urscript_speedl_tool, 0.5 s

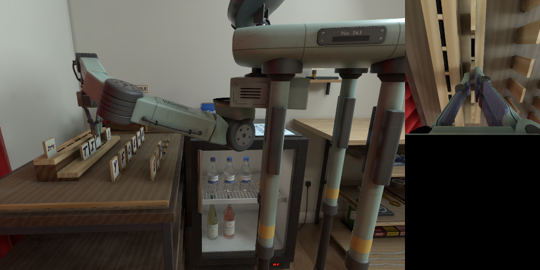R -411 210 853, 0 100 0, 100 0 4, 7. Base. Camera 1200, 0 26 97, 100 0 0

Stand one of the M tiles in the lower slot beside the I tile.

speedl(in_tool([0.000, 0.001, 0.014, 0.00, 0.00, 0.00]), a=5)
rq_move(255)
set_base([0.000, 0.000, 0.000])
